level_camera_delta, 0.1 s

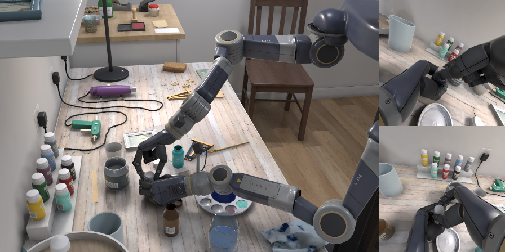R -104 692 849, -8 89 -44, -99 -1 16, 22, tips 20 25 124, 23 63 125, 6 62 124, -11 43 56, -22 41 51. L -117 735 863, -66 42 63, 72 9 69, 0, tips 18 -39 121, 24 -53 122, 6 -52 123, -10 -45 57, -22 -41 52. Camera 768, 1 53 85, 100 -2 0

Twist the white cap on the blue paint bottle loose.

R500501501500481499484t504555466i496472487m498477488r500500500l500500500 L500499499501500501500t504459474i495520490m497520485r500501499l500499499
